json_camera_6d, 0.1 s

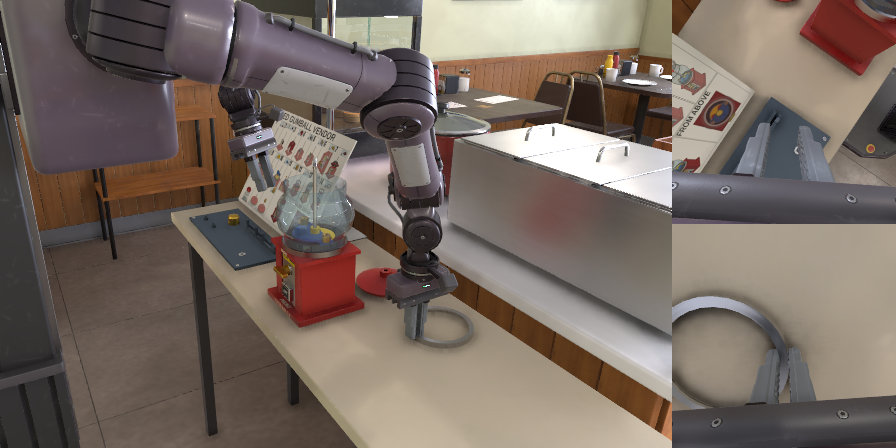R 148 199 1078, -1 92 39, -86 19 -47, 9. L -161 -92 1322, 29 94 20, -50 33 -80, 27. Base. Camera 618, 1 -92 -39
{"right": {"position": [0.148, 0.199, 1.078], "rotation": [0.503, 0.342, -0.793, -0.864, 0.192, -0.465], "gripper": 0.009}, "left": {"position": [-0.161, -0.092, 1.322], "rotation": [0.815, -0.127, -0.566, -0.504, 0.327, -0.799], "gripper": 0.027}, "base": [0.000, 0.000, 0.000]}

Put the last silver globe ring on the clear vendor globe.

{"right": {"position": [0.147, 0.199, 1.078], "rotation": [0.504, 0.342, -0.793, -0.864, 0.192, -0.466], "gripper": 0.000}, "left": {"position": [-0.161, -0.092, 1.322], "rotation": [0.815, -0.127, -0.566, -0.504, 0.327, -0.799], "gripper": 0.027}, "base": [0.000, 0.000, 0.000]}
